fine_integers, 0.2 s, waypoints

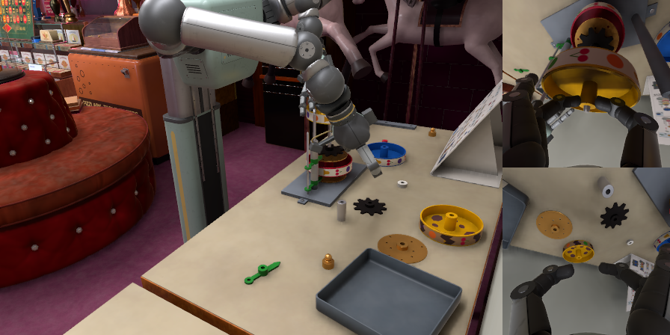R 672 -252 974, 34 36 -87, -64 77 7, 34, tips 0 -26 129, 23 102 129, 0 25 131, -23 103 129. L 469 -44 1032, 43 -30 -85, 43 90 -10, 17, tips 0 21 130, 23 -78 145, 0 -14 131, -23 -78 145. Base. Camera 942 -1075 1385, -54 73 -43, 82 57 -6
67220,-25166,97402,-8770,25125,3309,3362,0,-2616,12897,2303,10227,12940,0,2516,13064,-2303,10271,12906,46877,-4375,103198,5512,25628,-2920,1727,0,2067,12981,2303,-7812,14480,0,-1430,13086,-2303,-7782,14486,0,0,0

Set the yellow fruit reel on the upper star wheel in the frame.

67260,-25214,97349,-8773,25135,3299,3374,0,-2600,12896,2303,10270,12972,0,2507,13072,-2303,10226,12957,46920,-4426,98413,5970,25566,-3030,233,0,110,11675,2303,-7776,14496,0,1202,11183,-2303,-7816,14521,2,-1,2
